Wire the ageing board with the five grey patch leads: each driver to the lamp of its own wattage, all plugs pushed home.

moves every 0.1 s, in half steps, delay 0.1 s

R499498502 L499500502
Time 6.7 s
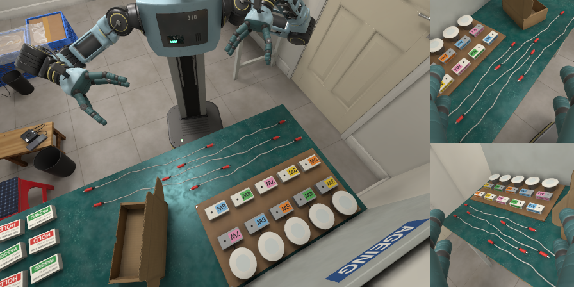C562 R431614344589532467458527413111t519434631i519566631m481566631r481434631e357645416 L532608389472561426410510542112t519566631i519434631m481434631r481566631e595630454

L498500501499500502500
L491500502502500507500
L477500502505502518500e499498498
L458500503511502534500e499502496
L437498503517502550500e499498496
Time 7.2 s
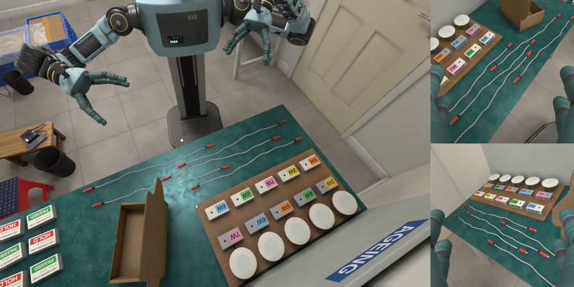C562 R431614344589532467458527413111t519434631i519566631m481566631r481434631e357645416 L527609389464560428410498543112t519566631i519434631m481434631r481566631e594630454

L419494507525502567500e498500493
L404488511537502585500e496502491
L390482516552502599500e495504486
L382470522568500614500e497508487
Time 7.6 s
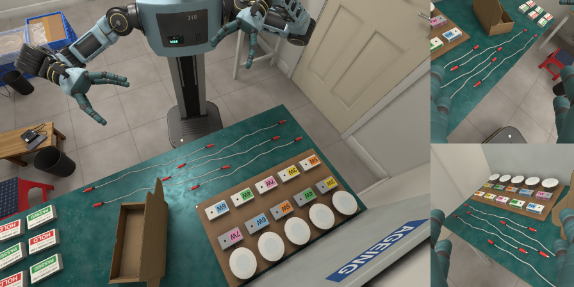C562 R431614344589532467458527413111t519434631i519566631m481566631r481434631e357645416 L514607391442554438418458539112t519566631i519434631m481434631r481566631e594630452

L381456526586498625500e494504484
L387440527606498635500e494506484
L401424521627500642500e492506483
L419408509646502648500e493510481
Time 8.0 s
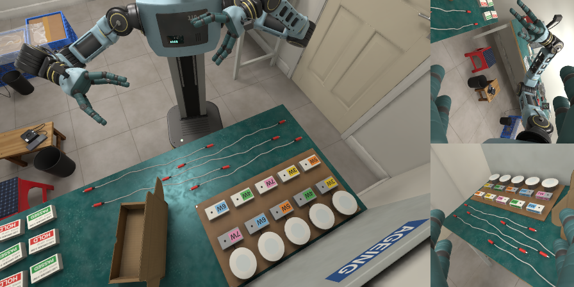C562 R431614344589532467458527413111t519434631i519566631m481566631r481434631e357645416 L493597395410524463479403489112t519566631i519434631m481434631r481566631e593630450

L443398489666506651500e491508479
L468394464682512653500e488506474
L497396435697520659500e488504474
L524406403711530669500
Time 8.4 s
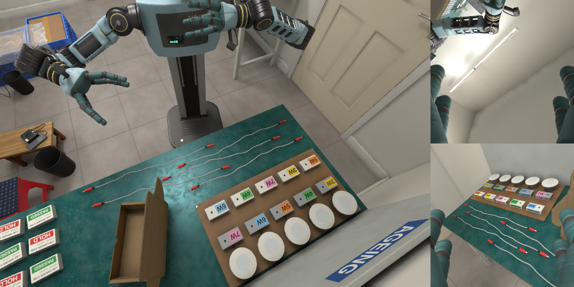C562 R431614344589532467458527413111t519434631i519566631m481566631r481434631e357644416 L487582391406482471534453419112t519566631i519434631m481434631r481566631e592630446

L547428374719536678500
L553462359714536674500
L546504361699532660500e476496450
L527542379682526639500e476488450
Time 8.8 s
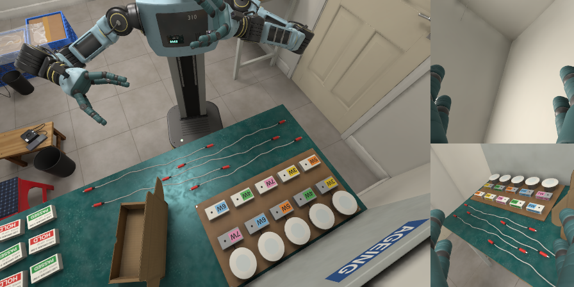C562 R431614344589532467458527413111t519434631i519566631m481566631r481434631e357644416 L494571370432453443499578437112t519566631i519434631m481434631r481566631e589630440

L501576405667520616500
L478604436659514595500
L459624466651512577500e477480456
L449636496644508558500e474476458
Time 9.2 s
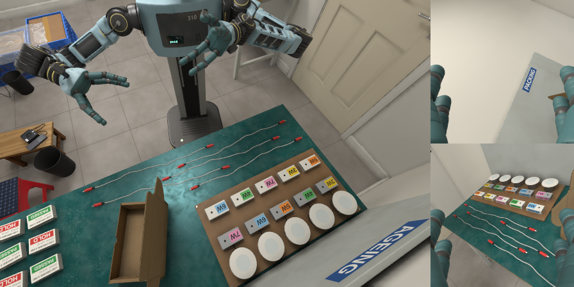C562 R431614344589532467458527413111t519434631i519566631m481566631r481434631e357644416 L492589356445489417442577528112t519566631i519434631m481434631r481566631e585628432

R501500504 L446638525635506543500e477474463
L448634548625504530500e478476467
L454622564613502518500e477478469
L459608574599502508500e477482471
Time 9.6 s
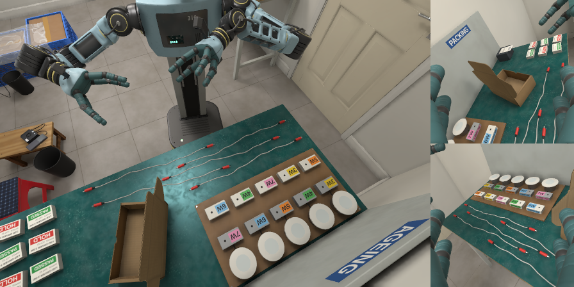C562 R431614344589532467458527413111t519434631i519566631m481566631r481434631e357644417 L484611363442534426433532567112t519566631i519434631m481434631r481566631e581625427

R501498502 L469588576584502502500e482484476
L479572571571502499500e484486481
L486554560555500496500e486488484
L492536545540500496500e492488490
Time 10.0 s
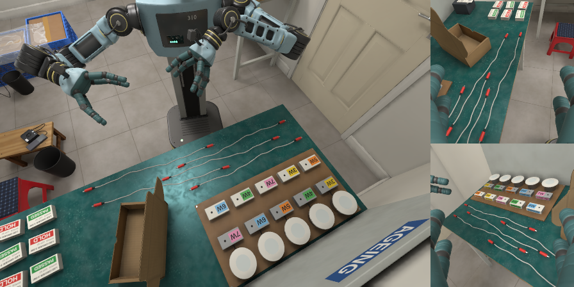C562 R431614344589532467458527413111t519434631i519566631m481566631r481434631e357644417 L480623374442559444434505575112t519566631i519434631m481434631r481566631e579623424

L496520530524500496500e492490492
hold
hold
L501500504
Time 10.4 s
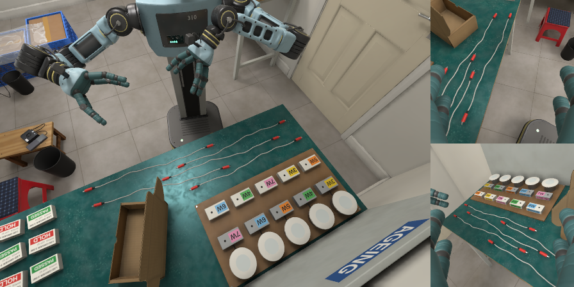C562 R431614344589532467458527413111t519434631i519566631m481566631r481434631e357644417 L479625376443564449434500575112t519566631i519434631m481434631r481566631e578622423

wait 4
L503498505
hold
hold
hold
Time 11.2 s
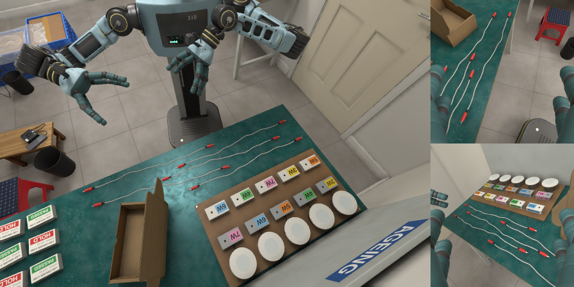C562 R431614344589532467458527413111t519434631i519566631m481566631r481434631e357644417 L480625377443564449434500575112t519566631i519434631m481434631r481566631e578621423

hold
R503498505502500499500
R508498510508500494500
R513496520521498485500e498502506
R520492532535496477500e495502509
R527488547555494467500e492500514
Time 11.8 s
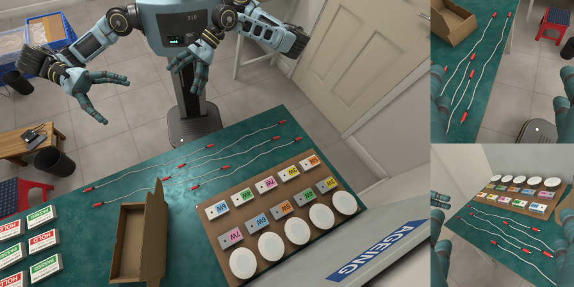C562 R432614346590530469460534415111t519434631i519566631m481566631r481434631e357645417 L480625377443564449434500575112t519566631i519434631m481434631r481566631e578621423

R534484559574490458500e488500520
R537476570593488449500e487498524
R536468574613484444500e486498527
R533458577635480439500e483494533
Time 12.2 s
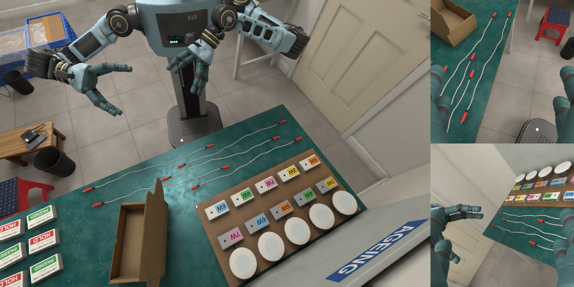C562 R437611355597517484477573436111t519434631i519566631m481566631r481434631e355644421 L480625377443564449434500575112t519566631i519434631m481434631r481566631e578622423

R526450573656474439500e483492533
R519444565675468438500e482490535
R509440550693460437500e482486535
R499434527707452434500e482482535
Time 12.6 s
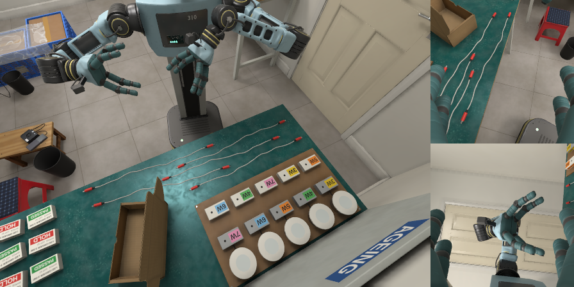C562 R442603366599487499512598514111t519434631i519566631m481566631r481434631e352643427 L480625377443564449434500575112t519566631i519434631m481434631r481566631e578622423

R480422488709450426500e484482529
R454408440697460417500e488484522
R420396391679476408500e492490512
R388398357663494404500e499498504
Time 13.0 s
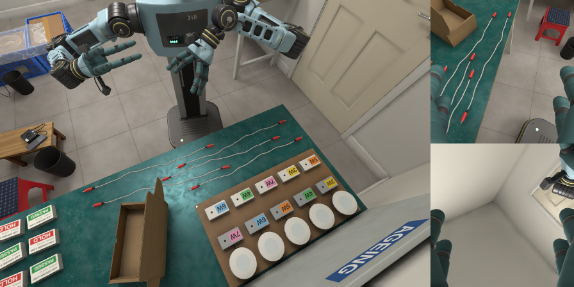C562 R438589363586451487526520595111t519434631i519566631m481566631r481434631e350640431 L480625377443564449434500575112t519566631i519434631m481434631r481566631e578622423

R369420348657502404500e502504501
R372456361653498409500
R393496392652484415500e505514497
R423532431653470419500
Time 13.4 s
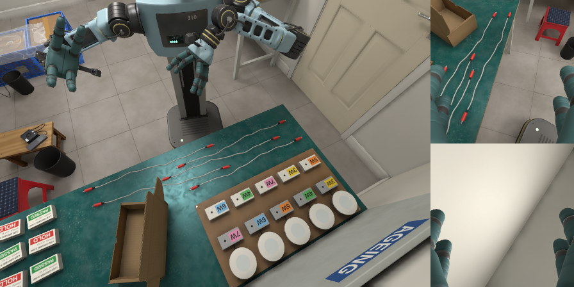C562 R417576339557445439510431572111t519434631i519566631m481566631r481434631e349639431 L480625377443564449434500575112t519566631i519434631m481434631r481566631e578622423

R454560471653460426500
R471584509651460433500
R474598534647468441500
R469608552640482449500
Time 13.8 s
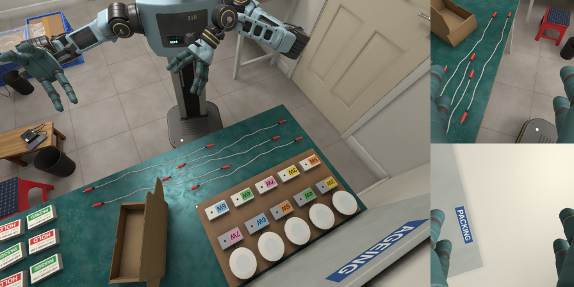C562 R408589333558489419462409485111t519434631i519566631m481566631r481434631e350642432 L480625377443564449434500575112t519566631i519434631m481434631r481566631e578622423

R464608565633496460500
R457602573625506468500e494496523
R455592581615512473500e491490525
R455580583603518478500e492488523
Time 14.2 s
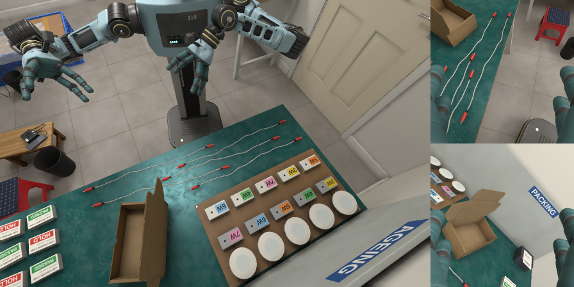C562 R403605342561526425447444437111t519434631i519566631m481566631r481434631e350643436 L480625377443564449434500575112t519566631i519434631m481434631r481566631e578622423

R457566582591520485500
R461554576577520490500
R465542567564518495500
R473532555548514499500
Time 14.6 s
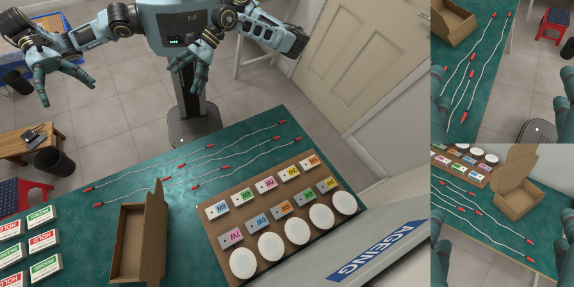C562 R396616355558554439436485425111t519434631i519566631m481566631r481434631e349643439 L480625377443564449434500575112t519566631i519434631m481434631r481566631e578622423

R481520538533510501500
R489510524520506501500
hold
hold
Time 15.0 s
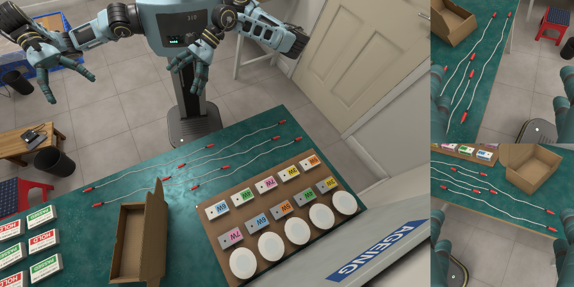C562 R393620362556563447431499427111t519434631i519566631m481566631r481434631e349642439 L480625377443564449434500575112t519566631i519434631m481434631r481566631e578622423

R501500502
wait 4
R503498505
R503496505
hold
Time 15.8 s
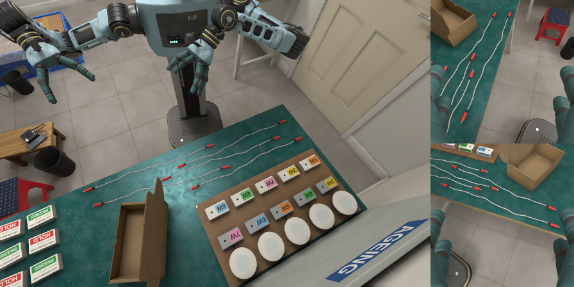C562 R393620362556564447431500427111t519434631i519566631m481566631r481434631e349642439 L480625377443564449434500575112t519566631i519434631m481434631r481566631e578622423

hold
hold
hold
B505501503
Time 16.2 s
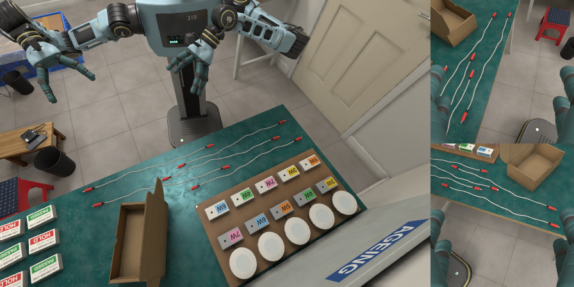C562 R393620362556564447431500427111t519434631i519566631m481566631r481434631e349642439 L480625377443564449434500575112t519566631i519434631m481434631r481566631e578622423

B515503510
B527505518
B538507526
B547509531
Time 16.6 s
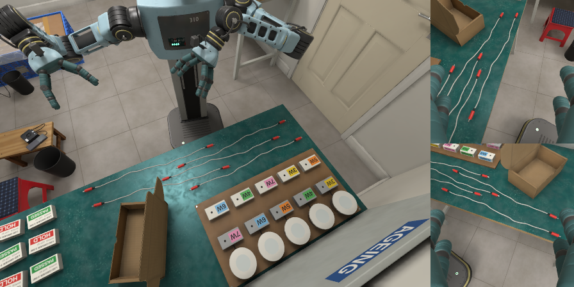C562 R402620350558564450435500424111t519434631i519566631m481566631r481434631e354642424 L488625369445564446430501572112t519566631i519434631m481434631r481566631e584622419

B553510535
B556511537
B557511538
B555511537
